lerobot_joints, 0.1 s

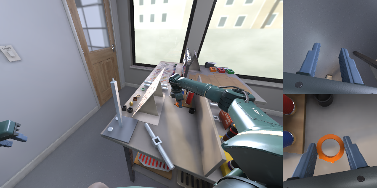R joints 73 55 -77 66 -115 97 127, 502 -502 73, -15 -31 -94, -89 45 0, 46. L joints 94 70 -96 107 -103 73 45, 498 355 153, 34 3 -94, 11 -99 1, 34. Torso joints 359. Base. Head -22 34. Camera 112 -34 526, 77 -32 -56, -38 -92 0
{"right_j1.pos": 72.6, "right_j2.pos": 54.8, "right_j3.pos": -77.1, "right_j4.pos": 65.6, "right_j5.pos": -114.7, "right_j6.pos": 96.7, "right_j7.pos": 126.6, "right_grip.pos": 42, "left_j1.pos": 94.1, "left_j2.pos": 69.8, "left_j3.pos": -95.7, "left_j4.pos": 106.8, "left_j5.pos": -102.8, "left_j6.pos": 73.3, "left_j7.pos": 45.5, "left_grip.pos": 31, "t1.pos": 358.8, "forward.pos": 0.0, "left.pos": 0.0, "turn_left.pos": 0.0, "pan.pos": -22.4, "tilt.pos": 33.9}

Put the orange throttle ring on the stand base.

{"right_j1.pos": 70.0, "right_j2.pos": 62.4, "right_j3.pos": -77.3, "right_j4.pos": 85.1, "right_j5.pos": -114.3, "right_j6.pos": 96.7, "right_j7.pos": 127.1, "right_grip.pos": 33, "left_j1.pos": 94.1, "left_j2.pos": 69.8, "left_j3.pos": -95.7, "left_j4.pos": 106.8, "left_j5.pos": -102.8, "left_j6.pos": 73.3, "left_j7.pos": 45.5, "left_grip.pos": 31, "t1.pos": 358.9, "forward.pos": -0.1, "left.pos": 0.2, "turn_left.pos": 0.0, "pan.pos": -22.3, "tilt.pos": 33.9}
